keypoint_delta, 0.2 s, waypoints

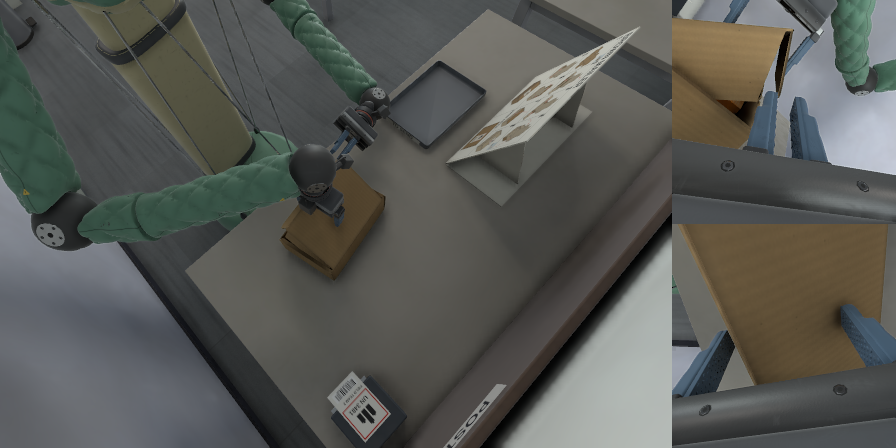R -111 789 355, -7 100 5, 82 9 -57, 101. L -66 804 520, -49 -18 -86, -69 -52 50, 14. Base. Camera 929, -8 93 37, 100 9 0

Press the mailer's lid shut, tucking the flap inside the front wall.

R500501500519501488482497512 L500500499 B500500500
